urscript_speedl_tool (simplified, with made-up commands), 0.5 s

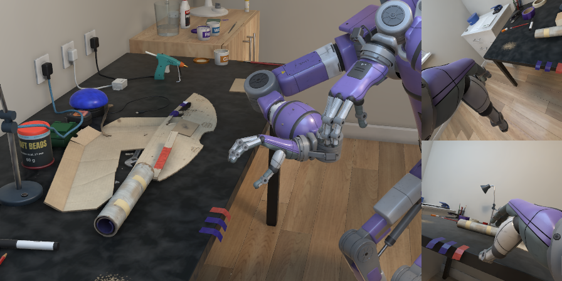R 82 632 1251, -71 59 -38, -67 -73 14, 70, tips 15 5 125, 21 89 126, 4 90 125, -12 90 122. L 255 442 1047, 0 100 0, 77 0 63, 96, tips 15 12 123, 21 -106 124, 4 -106 125, -13 -107 122. Camera 701, 0 40 91, 100 1 0

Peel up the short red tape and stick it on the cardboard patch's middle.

right: speedl(in_tool([0.064, -0.078, 0.151, -0.24, 0.23, -0.09]), a=5)
right: rq_move(71)
right: set_thumb([0.000, 0.000, 0.000])
right: set_index([0.000, 0.000, 0.000])
right: set_middle([0.000, 0.000, 0.000])
right: set_ring([0.000, 0.000, 0.000])
left: speedl(in_tool([0.000, 0.000, 0.000, 0.00, 0.00, 0.00]), a=5)
left: rq_move(0)
left: set_thumb([0.000, 0.000, 0.000])
left: set_index([0.000, 0.000, 0.000])
left: set_middle([0.000, 0.000, 0.000])
left: set_ring([0.000, 0.000, 0.000])
